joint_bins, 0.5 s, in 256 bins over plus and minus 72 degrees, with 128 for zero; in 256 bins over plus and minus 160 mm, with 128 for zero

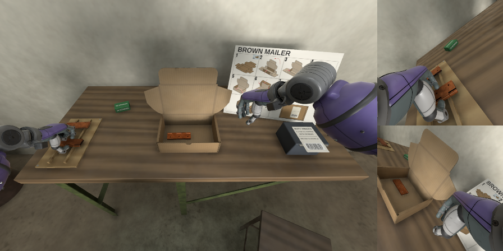R joints 73 55 -45 111 58 -70 19, 532 -200 939, 0 0 -100, 90 43 0, 21, tips 15 29 125, 21 65 126, 4 64 125, -13 65 121. L joints 31 51 4 86 55 -54 -7, 510 476 814, 7 0 -100, -100 0 -7, 17, tips 17 -24 106, 17 -68 106, 6 -44 69, -10 -40 61. Torso joints 426. Base. Head 0 48. Camera 167 0 1306, 67 0 -74, 0 -100 0

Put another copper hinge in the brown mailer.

128 128 128 128 128 128 128 54 128 128 128 128 128 128 128 128 128 128 128 128 129 133 131 135 130 120 133 6 128 127 127 128 128 128 128 128 125 128 127 125 128 128 128 128 128 128
